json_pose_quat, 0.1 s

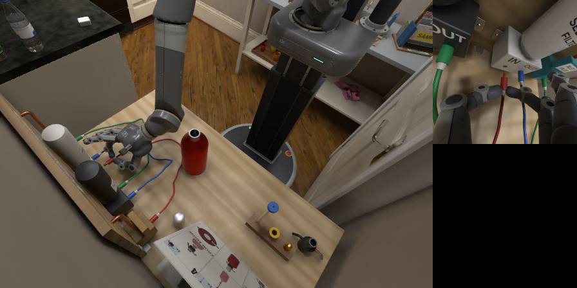R 715 -287 63, 62 -44 -65, -3 -84 54, 6, tips 0 -18 159, 30 95 176, 0 12 161, -30 95 176. Camera 816 195 792, -46 -29 -84, -63 77 8
{"arm": {"position": [0.715, -0.287, 0.063], "rotation": [0.270, 0.906, 0.078, 0.318], "gripper": 0.006, "thumb": [0.000, -0.018, 0.159], "index": [0.030, 0.095, 0.176], "middle": [0.000, 0.012, 0.161], "ring": [-0.030, 0.095, 0.176]}}

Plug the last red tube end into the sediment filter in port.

{"arm": {"position": [0.716, -0.287, 0.063], "rotation": [0.269, 0.906, 0.077, 0.318], "gripper": 0.000, "thumb": [0.000, -0.004, 0.150], "index": [0.030, 0.088, 0.179], "middle": [0.000, -0.011, 0.146], "ring": [-0.030, 0.088, 0.179]}}
